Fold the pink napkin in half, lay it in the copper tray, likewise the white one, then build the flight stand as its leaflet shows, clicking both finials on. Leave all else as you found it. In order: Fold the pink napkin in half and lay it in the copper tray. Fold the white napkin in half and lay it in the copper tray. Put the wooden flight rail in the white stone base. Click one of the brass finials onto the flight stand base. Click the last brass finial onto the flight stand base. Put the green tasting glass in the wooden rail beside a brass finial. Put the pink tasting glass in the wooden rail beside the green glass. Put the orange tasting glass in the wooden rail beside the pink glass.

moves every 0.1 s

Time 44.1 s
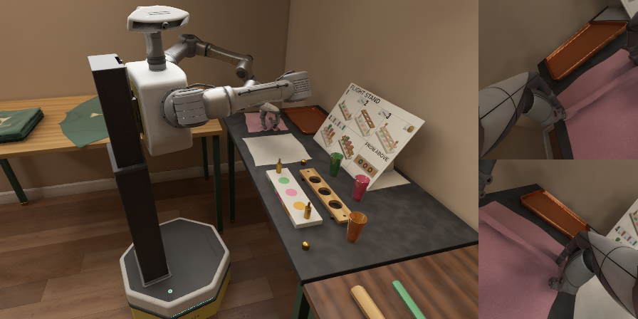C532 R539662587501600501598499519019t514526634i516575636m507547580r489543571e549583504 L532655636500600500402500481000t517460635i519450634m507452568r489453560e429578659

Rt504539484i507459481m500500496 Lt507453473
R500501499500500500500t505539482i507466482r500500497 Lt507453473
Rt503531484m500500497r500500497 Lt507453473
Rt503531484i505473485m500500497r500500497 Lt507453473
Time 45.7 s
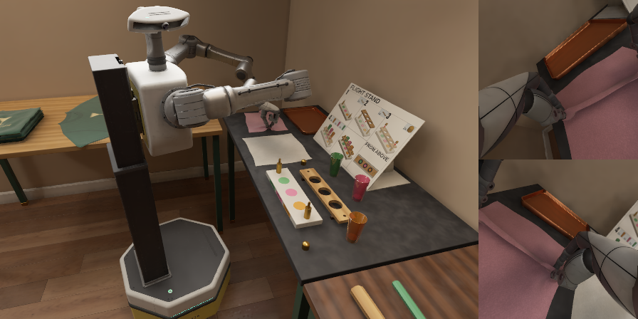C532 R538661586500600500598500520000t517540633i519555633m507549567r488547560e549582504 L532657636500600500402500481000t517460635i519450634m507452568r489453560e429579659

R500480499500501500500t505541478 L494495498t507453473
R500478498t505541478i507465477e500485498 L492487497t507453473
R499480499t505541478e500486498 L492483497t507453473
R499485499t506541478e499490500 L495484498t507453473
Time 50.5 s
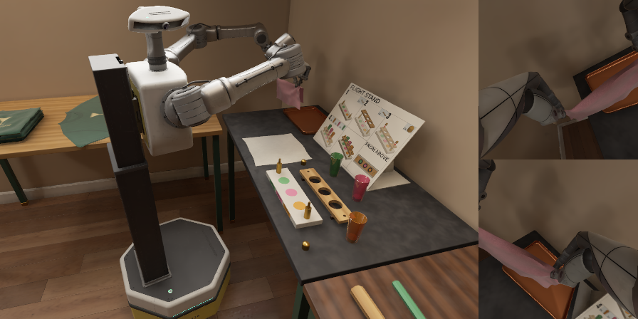C532 R574616613500600499591501542000t517541634i519555634m507549567r488547560e542562511 L553616658499600500409499458000t517458635i519447635m507452568r489453560e443565653

Rt506544475 L499499498t507455473
Rt506544475 Lt507455473
Rt506544475 Lt507455473
Rt506544475 Lt507455473
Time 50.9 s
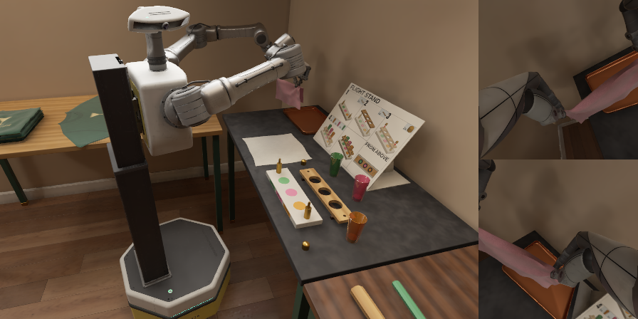C532 R574616613500600500591500542000t517540634i519555634m507549567r488547560e543562511 L553616658500600500409500458000t517458635i519447635m507452568r489453560e443565653

Rt506544475 Lt507455473
Rt506544475 Lt507455473 B504500496
Rt506544475 Lt507455473 B512500487
R501500499t506544475 Lt507455473 B523501474
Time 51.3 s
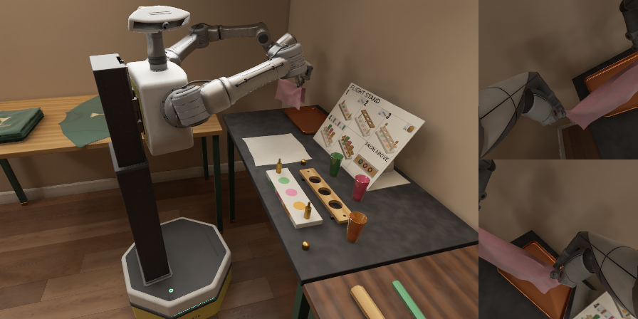C532 R579615610501600500592499540000t517540634i519555634m507549567r488547560e544563510 L558615656500600500408500460000t517458635i519447635m507452568r489453560e447565654

Rt506544475 Lt507455473 B533501463
Rt506544475 Lt507455473 B539501457
Rt506544475 Lt507455473 B540500456
Rt506544475 Lt507455473 B537501459
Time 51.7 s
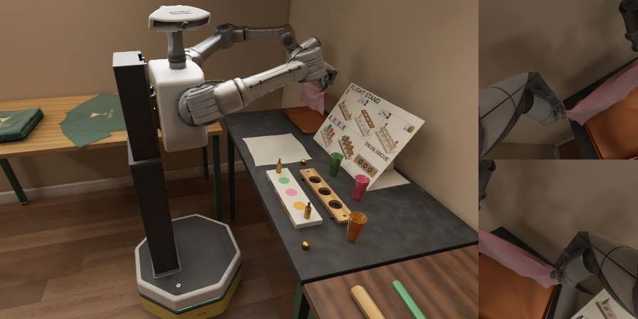C532 R603617599500600500595500530000t517540634i519555634m507549567r488547560e557563502 L588617647499600500405499470000t517458635i519447635m507452568r489453560e477565656

Rt506544475 Lt507455473 B530501466
Rt506544475 Lt507455473 B519501478
Rt506544475 Lt507455473
Rt506544475 Lt507455473
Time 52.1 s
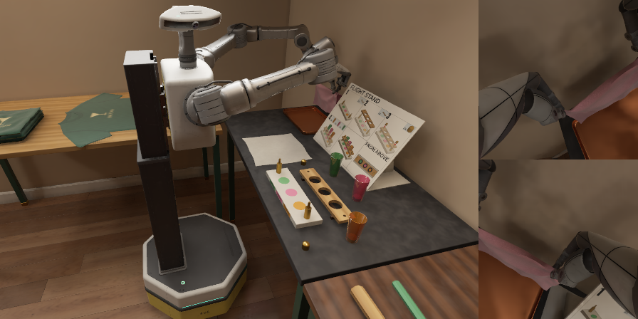C532 R616616590500600500597500524000t517540634i519555634m507549567r488547560e565562496 L604616639499600500403500476000t517458635i519447635m507452568r489453560e495565656

Rt506544475 Lt507455473
Rt506544475 Lt507455473
Rt506544475 Lt507455473
Rt506544475 Lt507455473
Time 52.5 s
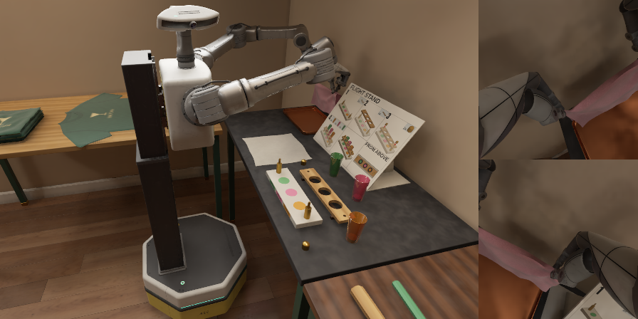C532 R615616590500600500597500524000t517540634i519555634m507549567r488547560e564563497 L604616639500600500403500476000t517458635i519447635m507452568r489453560e495565656

Rt506544475 Lt507455473
Rt506544475 Lt507455473
Rt506544475 Lt507455473
Rt506544475 Lt507455473
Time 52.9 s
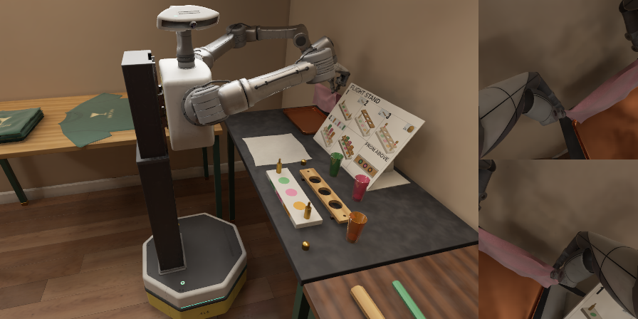C532 R615616590500600500597500524000t517540634i519555634m507549567r488547560e564562497 L603616639500600500403500476000t517458635i519447635m507452568r489453560e495565656

Rt506544475 Lt507455473
Rt506544475 Lt507455473
Rt506544475 Lt507455473
Rt506544475 Lt507455473
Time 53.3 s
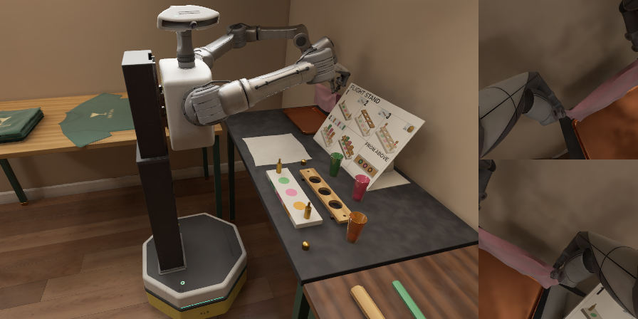C532 R615616590500600500597500524000t517540634i519555634m507549567r488547560e564563497 L604616639500600500403500476000t517458635i519447635m507452568r489453560e495565656

Rt506544475 Lt507455473
Rt506544475 Lt507455473
Rt506544475 Lt507455473
Rt506544475 Lt507455473
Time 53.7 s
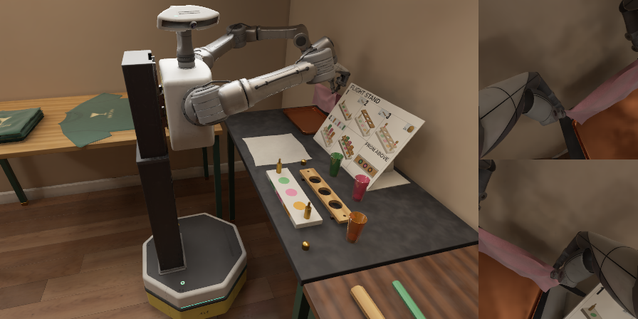C532 R615616590500600500597500524000t517540634i519555634m507549567r488547560e564563497 L604616639500600500403500476000t517458635i519447635m507452568r489453560e495565656

Rt506544475 Lt507455473
Rt506544475 Lt507455473
Rt506544475 Lt507455473
Rt506544475 Lt507455473
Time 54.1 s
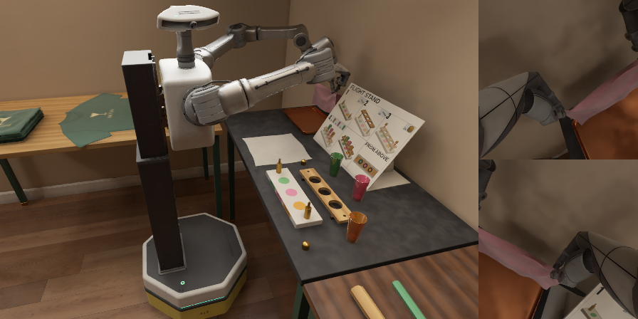C532 R615616590500600500597500524000t517540634i519555634m507549567r488547560e564563497 L604616639500600500403500476000t517458635i519447635m507452568r489453560e495565656

Rt506544475 Lt507455473
Rt506544475 Lt507455473
Rt506544475 Lt507455473
Rt506544475 Lt507455473
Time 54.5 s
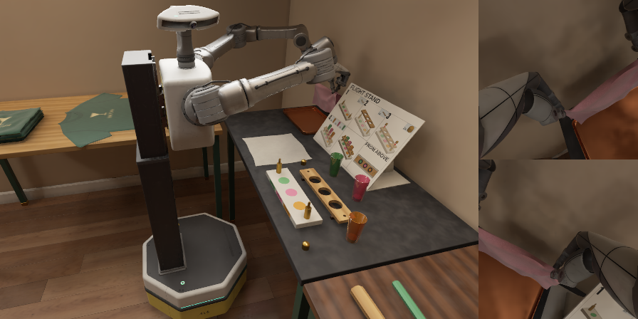C532 R615616590500600500597500524000t517540634i519555634m507549567r488547560e564563497 L604616639500600500403500476000t517458635i519447635m507452568r489453560e495565656

Rt506544475 Lt507455473
Rt506544475 Lt507455473
Rt506544475 Lt507455473
Rt506544475 Lt507455473
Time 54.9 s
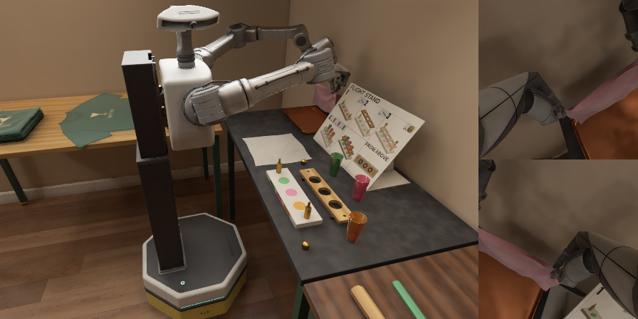C532 R615616590500600500597500524000t517540634i519555634m507549567r488547560e564563497 L604616639500600500403500476000t517458635i519447635m507452568r489453560e495565656

Rt506544475 Lt507455473
R498502499t506544475 L498502499t507455473
R498506500t506544475 L498506500t507455473
R497514501t506544475i508461474 L497514502t507455473
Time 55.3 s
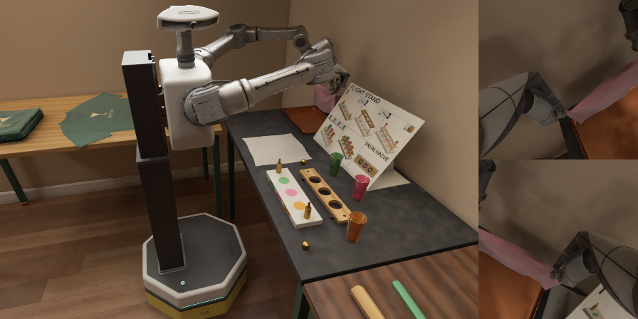C532 R615617591500600500597500524000t517540634i519554634m507549567r488547560e564563497 L603617639500600500403500476000t517458635i519447635m507452568r489453560e494566656

R496523502t506544475 L495522503t507455473
R494529502t506544475 L493528503t507455473
R491531500t506544475 L491530501t507455473
R487529497t506544475i509460473e503516501 L487528499t507455473
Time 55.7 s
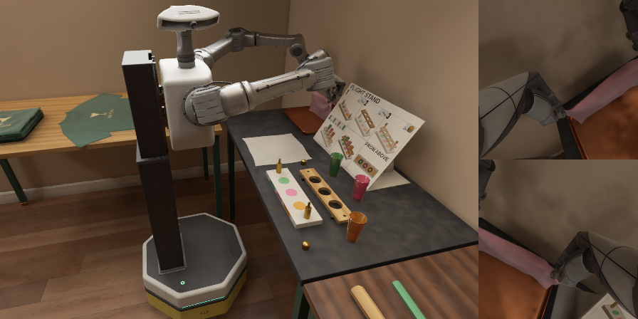C532 R613630592500600500597500524000t517541634i519555635m507549567r488547560e566569497 L600630640500600500403500476000t517458635i519447635m507452568r489453560e493570658

R484527495t507544474e503514497 L484527496t507455473
R481526494t507544474e503513497 L480526494t507455473
R478527494t507545474e503514497 L478527494t507455473
R476527493t506545474e503514496 L477527494t507455473
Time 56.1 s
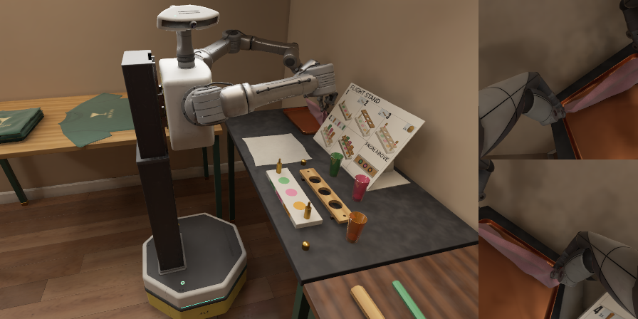C532 R605641590501600500597499524000t517541634i518555635m507549567r488547560e567574495 L592641639500600500403500476000t517458635i519447635m507452568r489453560e488573661

R476528493t506545474e502513496 L476526493t507455473
R477525493t506544475e502514497 L476524493t507455473
R476524493t506544475e502514497 L476524492t507455473
R476523493t506543475 L477522493t507455473
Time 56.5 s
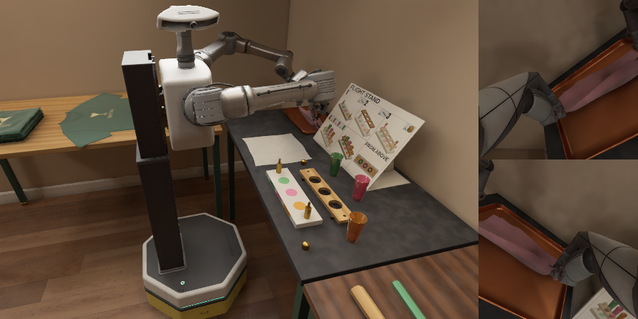C532 R595652587500600500597500524000t517543634i518557635m507549567r488547560e568579493 L583652636500600500403500476000t517458635i519447635m507452568r489453560e482575664

R477521493t506542475i509458473 L478521493t506455474i509542470
R481517494t505538479i508461476m500500502r500499501 L481516495t505460479i508538475m500500501r500501501
R485513496t502523491i504476489m500497504r501498505 L485512496t503474490i504522489m500501506r500502505
R490507497t500502499i501498498m500497508r501498508 L490506496500500500500t501495498i500500499m499501510r500502507
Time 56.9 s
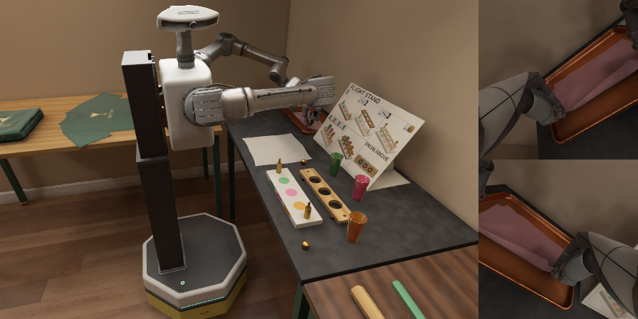C532 R588658586500600500597500524000t517543634i518558636m507547570r489545563e569583492 L576658635500600500403500476000t517458635i519447635m507453571r489455563e478577666

R494503497t499495501i499505500m499499510r500500507 L494502497t500502500i499491501m499499508r500502510
R497499498t499496501i498504500m499501508r500499506 L496499498t500501500i499493501m499500507
R498497499t499495501i498505500r500499504 L497497499t500501499i499493500m500500504r500501504
R497493499t499496500i499504500m500501502 L497494499t500502500i499496500m500500502
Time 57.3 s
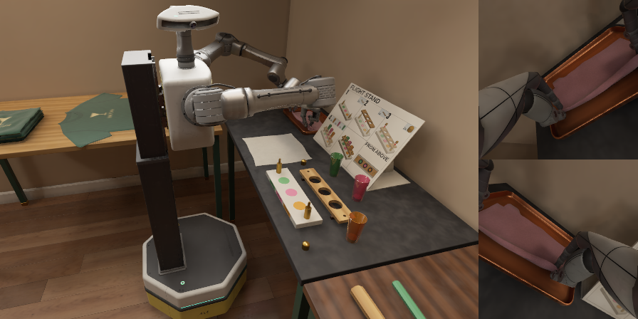C532 R587659585500600500597500524000t517539635i517562636m506547579r489544570e569584492 L575659634500600500403500476000t517459635i518439636m506453579r489456571e477577666

R497489499 L498489498t499503500m500500501
R500482499e500489499 L500481498
R503475499t500499500i500502500e499483500 L503474499t500503500i500498500
R508467500t500497500i500504500 L508468500t499504500i499497500
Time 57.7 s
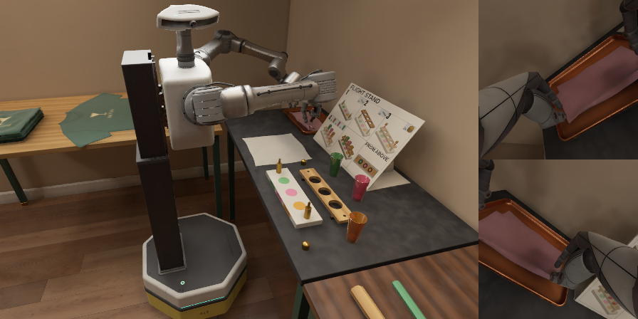C532 R587652586500600500597500524004t516536634i517565635m507548580r489544571e569579491 L575652634500600500403500476001t516462634i517437635m506453580r489456571e476574666

R512464502t499494500i499507500 L512465502t499506500i499493500
R513466503t498491500i499509500 L513466503t499509500i499491500
R510475501t498491499i499509500 L510475501t498510500i499489500
R505485500 L506485500
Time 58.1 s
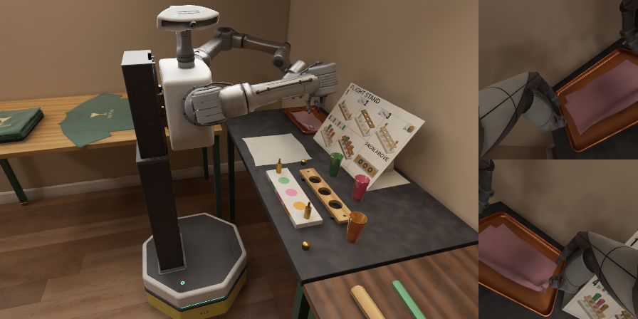C532 R592640587500600500597500524016t515528634i516573635m507548580r489544571e568572491 L580640635500600500403500476015t515471634i516428635m506453581r489456571e477570665

R502493499t500497500i500503500 L502493499
hold
hold
R499499498 L498499498t500499500i500501500
R496499492t500499500i500502500 L495499493t500502500i500498500
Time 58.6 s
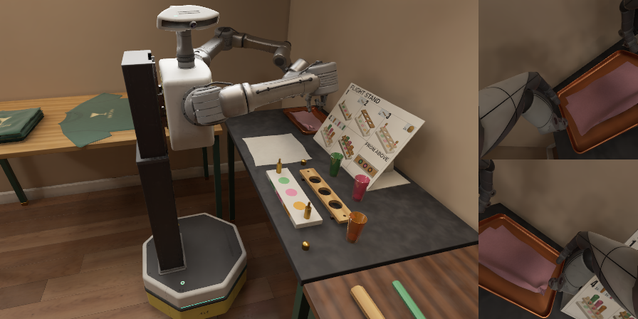C532 R593638587500600500597500524021t514525634i516576635m507547580r489544571e568572491 L581638636500600500403500476021t514475634i516424635m506453580r489456571e478570665

R492500484500499500500e503498487 L491500485t500501500i500499500
R486500472t499495500i499505500e505495476 L485499472500499500500t499504500i500496500e504494497
R481500462t500498500i500501500e506495467 L479499462t500501500i500499500
R477499455500499500500t500496500i500504500e506496461 L474499456500498500500t500504500i500496500
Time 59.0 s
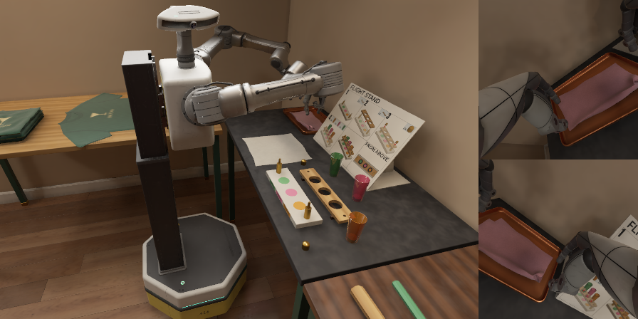C532 R588638577501600500597499525026t514522634i516580635m507547580r489544571e570570481 L575638626500600500403500475024t514477634i516421635m506453580r489456571e478567665

R476501453500498501500t500499500i500501500e504497461 L473501454t500501500i500499500
R478505456t500496500i500504500 L474504456500499501500t500504500i500496500
R480509461499499501500t499493500i500507500 L477508461500499501500t499506500i500494500
R485511471t499490500i500510500 L484510472t499509500i500491500
